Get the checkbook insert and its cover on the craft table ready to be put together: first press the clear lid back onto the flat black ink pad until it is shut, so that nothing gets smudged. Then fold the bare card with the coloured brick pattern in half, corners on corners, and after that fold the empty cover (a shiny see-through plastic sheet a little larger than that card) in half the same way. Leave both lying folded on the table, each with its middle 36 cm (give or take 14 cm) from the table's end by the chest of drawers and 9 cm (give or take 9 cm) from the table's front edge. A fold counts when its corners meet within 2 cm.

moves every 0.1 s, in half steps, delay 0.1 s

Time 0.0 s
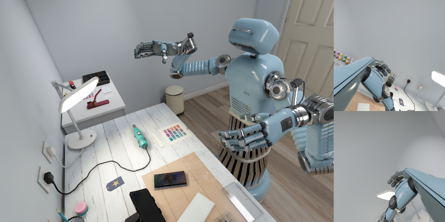C535 R476561449473532409407467516108t516523626i525655627m507655627r489656622l472656603e508616533 L545592353432540561569508572108t516477626i525345627m507345627r489344622l472344603e630648357

hold
R502492501e499508483 L502492501e513490499
R504476501e498512458 L504476501e532466497
R506458502499500502500e502506442 L504460501499500502500e544446498
R503450503e505496439 L504452501e542436498
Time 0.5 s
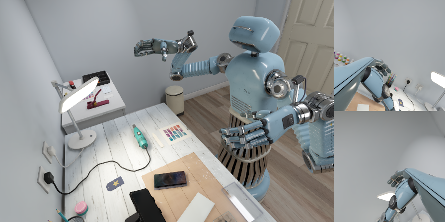C535 R477558449473532409407466516108t516523626i525655627m507655627r489656622l472656603e507617529 L546588354432540561569508572108t516477626i525345627m507345627r489344622l472344603e633644357

R500452500e507490440 L502450501e535434495
R498458499e511490441 L498458499e530440496
R496470499e515498446 L498470499e528450504
R497490497501500498500e518510453 L498488499501500498500e525470507
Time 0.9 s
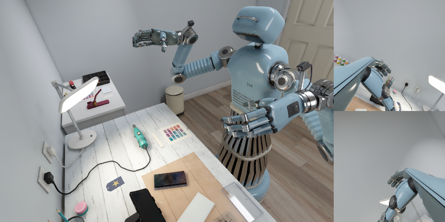C535 R477547449473532409407466516108t516523626i525655627m507655627r489656622l472656603e509615516 L546578353432540561569508572108t516477626i525345627m507345627r489344622l472344603e642630356

Re511512470 Le513488504
hold
hold
hold
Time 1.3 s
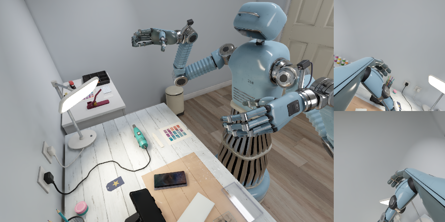C535 R476547449473532409407467516108t516523626i525655627m507655627r489656622l472656603e511617509 L545578353432540561569507572108t516477626i525345627m507345627r489344622l472344603e645626357

hold
Lr500501500
Lr499515504l500506505
Lr499564494l503542517
Li501500500r501585465l508581500
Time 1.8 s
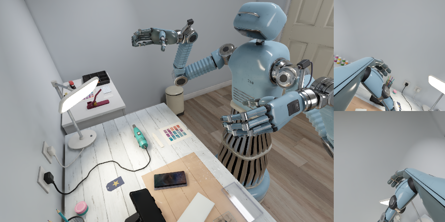C535 R476547449473532409407467516108t516523626i525655627m507655627r489656622l472656603e511616509 L545577353432540561569507572108t516477626i525345627m507345627r488348623l472345604e645626357

Lr503567449l508583460
Lr502528462l504548448
Ll501512462
Lr500501497l500501486
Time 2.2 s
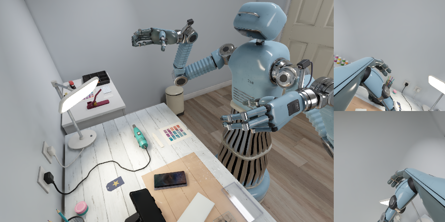C535 R476547449473532409407467516108t516523626i525655627m507655627r489656622l472656603e511616509 L545577353432540561569507572108t516478627i526345627m507345627r490435579l479439578e645626357

Lt500501499r500501497l501500494
Lt500500499
Lr500501497
L502506501498500499500t500501500r500500497
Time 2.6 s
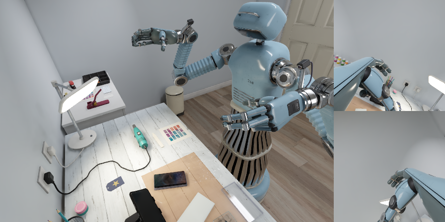C535 R476547449473532409407467516108t516523626i525655627m507655627r489656622l472656603e511616509 L545577353432540561569507572108t516476626i526345627m507345627r490437575l479439563e645626357

L504516499496500499500
L510534495491502495500
L515552492487504494500
L519568491483506493500r500500499
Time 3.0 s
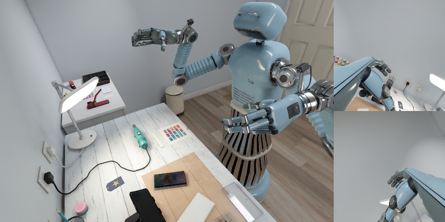C535 R476547449473532409407467516108t516523626i525655627m507655627r489656622l472656603e511616509 L546581353433544560570509571108t516477626i526345627m507345627r490437573l479439563e646628358

L522580490480508490500
L524586490479508488500
L524588490479508488500
L524588488478508490500
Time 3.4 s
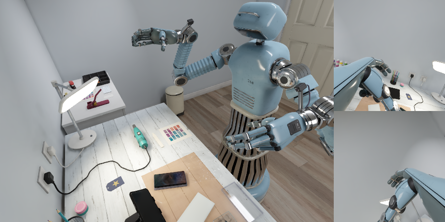C535 R476547449473532409407467516108t516523626i525655627m507655627r489656622l472656603e511616509 L551599350439556556574514566108t516478626i526345627m507345627r490437573l479439563e654636367

L524588488478508490500
L524588488479508488500
L524586490477508487500
L524588490476506489500
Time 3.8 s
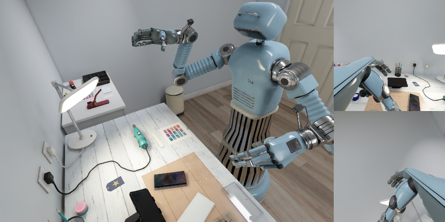C535 R476547449473532409407467516108t516523626i525655627m507655627r489656622l472656603e511616509 L557619347448570549579518558108t516478626i526345627m507345627r490437573l479439563e661642377

L524588490478506490500e518522540
L524588490479508488500
L522588490479508488500
L522580490480506490500
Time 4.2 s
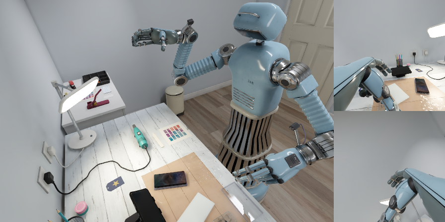C535 R476547449473532409407467516108t516523626i525655627m507655627r489656622l472656603e511616509 L562639345456581539584521550108t516478626i526345627m507345627r490437573l479439563e666646385

L519572493482506491500
L514552494486504492500
L509534496491502495500
L507516498
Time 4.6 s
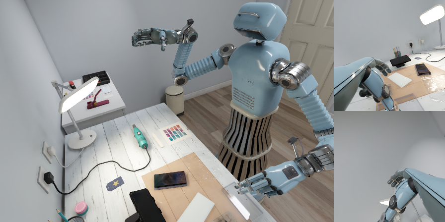C535 R476547449473532409407467516108t516523626i525655627m507655627r489656622l472656603e511616509 L566655342464588530587521544108t516478626i526345627m507345627r490437573l479439563e668648391

hold
L500500500
hold
Lt500498500i500502500m500502500
L498504501497500497500t500497501i500502501r500500499l501500500
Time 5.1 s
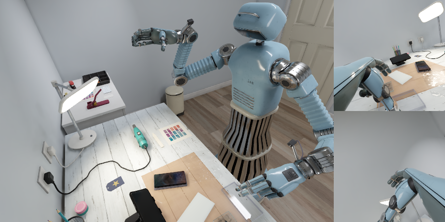C535 R476547449473532409407467516108t516523626i525655627m507655627r489656622l472656603e511616509 L567657342464589528588522543108t516477626i526345627m507345627r490437573l479439563e669648392

L496510501493500494500t500499500i500501500m500501500
L491520502489498488500t500496501i500503501m500503501r500500498l501500499
L485532502484498483500t500491502i499507502m500507502r500500496l501500497
R499500502 L480540503479498479500t500501500i499500500m500501500r500500499l500500501
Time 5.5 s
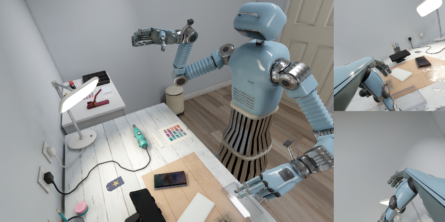C535 R476547449473532409407467516108t516523626i525655627m507655627r489656622l472656603e511616509 L566661342470593522589519543108t516474627i526348628m506348628r491437572l480439562e668648391

L480544503476496476500t500503499i500500499m500500499r500500501
L483544501477496479500t500504498i501497498m500497498l500500502
L485546502480496482500t500501499m500498499
L489546503485498485500l501500500
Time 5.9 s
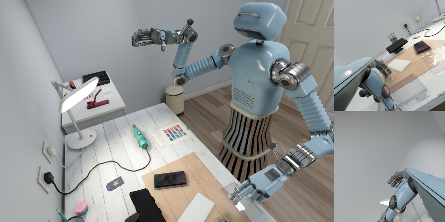C535 R476547449473532409407467516108t516523626i525655627m507655627r489656622l472656603e511616509 L562671341485599506590511542108t516474627i526349627m506349627r491437572l479439563e665650391

L493544502490498491500e484516518
L498538501e490514520
L499530502e496508513
L500518500e500502506
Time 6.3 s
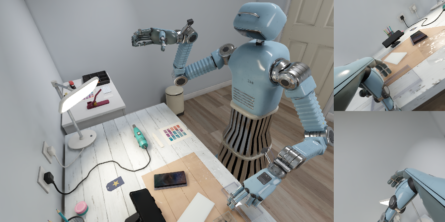C535 R476547449473532409407467516108t516523626i525655627m507655627r489656622l472656603e511616509 L561680341491600500590508543108t516474626i526348627m507348627r491437572l479439563e662653394

L500510500e499500504
Le499500502
Lm500500501
hold
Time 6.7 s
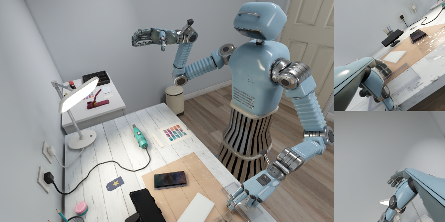C535 R476547449473532409407467516108t516523626i525655627m507655627r489656622l472656603e511616509 L561682341490600499590509543108t516474626i526348627m506347627r491437572l479439563e662653395

hold
L502500501m501501501
L502496501
L500492500
L500492500t500495500i500505500m500506500
L504494501t500495501m499510500
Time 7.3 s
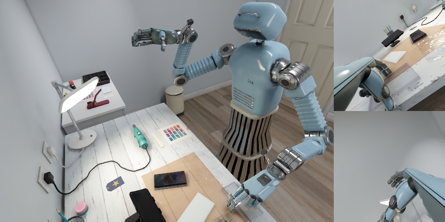C535 R476547449473532409407467516108t516523626i525655627m507655627r489656622l472656603e511616509 L561681341491600500590509543108t516474626i526348627m507348628r491437572l479439563e662653395

L509498505t500496502i500505500m499504499
L513500506t500497501i500506500m500505500
L515500506t500495501i500501500m500501500r500500499
L514500508t500497501i500501501r500500497l501500498
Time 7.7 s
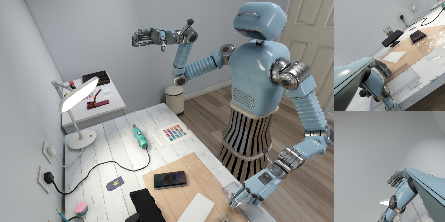C535 R476547449473532409407467516108t516523626i525655627m507655627r489656622l472656603e511616509 L563680342491600500590509543098t516469628i526355627m507355627r491437572l479439563e664653396

L512502508t500497499i500502500m500501500r500499500l501500500
L511502505t500499501i500503500r500500499
Lt500500499r499500498l500500499
L502500501r499500500l500500501
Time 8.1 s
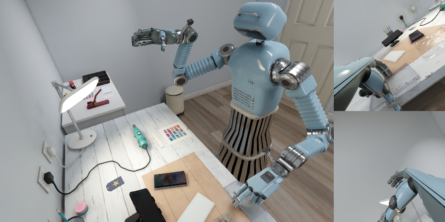C535 R476547449473532409407467516108t516523626i525655627m507655627r489656622l472656603e511616509 L566681343491600499590509543092t516466628i526358627m507357627r491437571l480439562e666652397

Lt500500499
Li500501500m500501500r500500499l501500500
Lt500498499i499500500r500499500l501500501
Lt500500499i500501500r500500499l501500500
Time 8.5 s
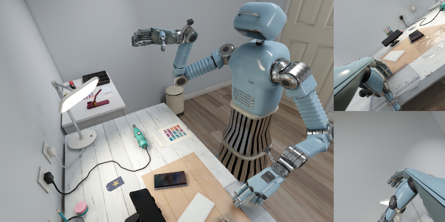C535 R476547449473532409407467516108t516523626i525655627m507655627r489656622l472656603e511616509 L566681343491600500590509543092t516466628i526358627m507358627r490437571l479439562e667652397

Lt500497499i500505500m500505500r500500501l501500501
Lt500490500i500512500m500512500
Li500512500m500512500
Lt500488501i500505500m500505500
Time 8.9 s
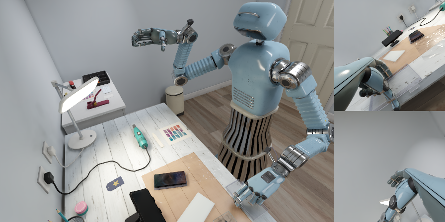C535 R476547449473532409407467516108t516523626i525655627m507655627r489656622l472656603e511616509 L566681343491600500590509543077t516460627i526366627m507366627r491437572l479439563e667652397

Lt499500500i500501500m500501500r500500499
Lr500500497l501500498
Lt500501500m500501500r500500496l501500497
Ll501500497
Lr500500497l500500497
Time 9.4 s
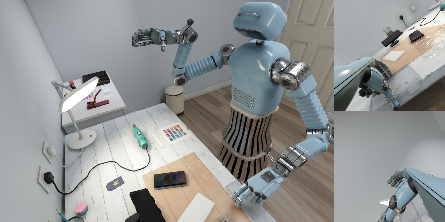C535 R476547449473532409407467516108t516523626i525655627m507655627r489656622l472656603e511616509 L566681343491600500590508543077t516459627i526366627m507366627r491437569l480439560e667652397

hold
Lr499499497
hold
L502498501
L501494502
L499486502
L498478501
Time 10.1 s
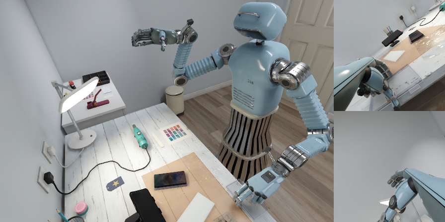C535 R476547449473532409407467516108t516523626i525655627m507655627r489656622l472656603e511616509 L566680344491600500590508543077t516459627i526366627m507366627r490437566l479439558e667652397

L492470506
L485466510500498500500
L474466520500492500500
L462470531500486500500
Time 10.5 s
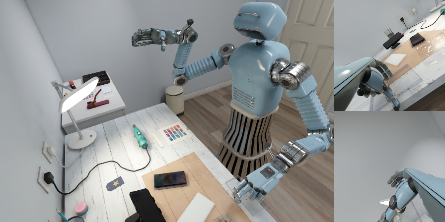C535 R476547449473532409407467516108t516523626i525655627m507655627r489656622l472656603e511616509 L564674345491600500590509544077t516459627i526366627m507366627r490437566l479439558e665652396

L449476541500478500500
L438484549500472500500e406550546
L433488554500468500500
L432490555501466498500e398534544
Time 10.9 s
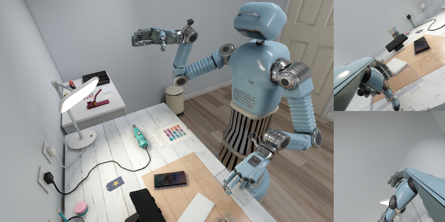C535 R476547449473532409407467516108t516523626i525655627m507655627r489656622l472656603e511616509 L554669353491600498582508557077t516459627i526366627m507366627r490437566l479439558e651660402

L430492555499466498500e411516512
L430492555498466499500e418504489
L432492555500466500500e413498477
L433492554500466500500e402494487
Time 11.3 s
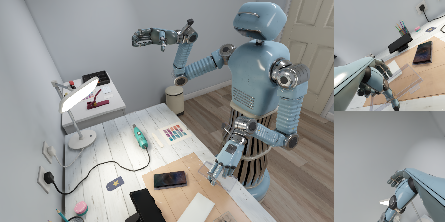C535 R476547449473532409407467516108t516523626i525655627m507655627r489656622l472656603e511616509 L539668365492600496564508577077t516459627i526366627m507366627r490437566l479439558e631665406

L430494549500468500500e393488496
L427496546500468500500e388482512
L421500536500466500500e387476530
L417504528500466500500e391468540
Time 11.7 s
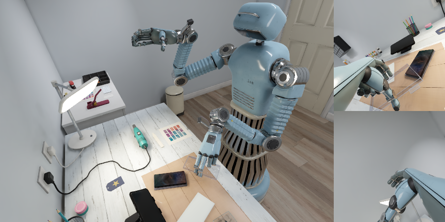C535 R476547449473532409407467516108t516523626i525655627m507655627r489656622l472656603e511616509 L524667376493600494542509591077t516459627i526366627m507366627r490437566l479439558e608663405

L415510521500468500500
L412516516502468501500e395448524
L411518514502468501500e393432503
L414516511500470500500e393416494
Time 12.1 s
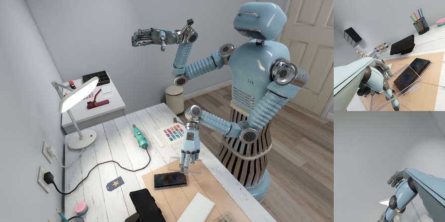C535 R476547449473532409407467516108t516523626i525655627m507655627r489656622l472656603e511616509 L505669381495600492517508598077t516459627i526366627m507366627r490437566l479439558e584653413

L427514502500474500500e408414501
L445512490502478501500e426422506
L465512477503486503500e454444493
L482510468503494503500e478466481
